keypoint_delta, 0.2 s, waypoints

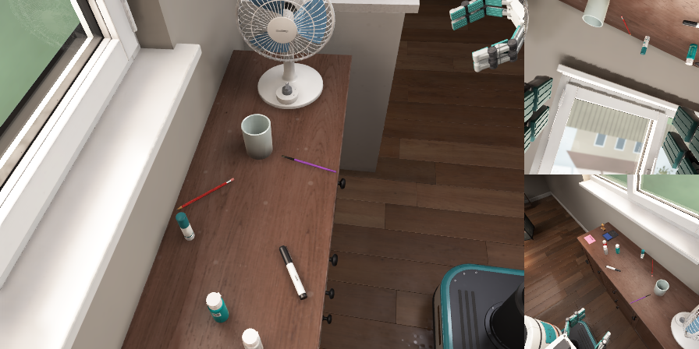R 351 549 730, -92 39 -5, 9 8 -99, 114. Camera 931, -7 79 61, 100 9 0

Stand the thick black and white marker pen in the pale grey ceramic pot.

R479498488499510481522530503
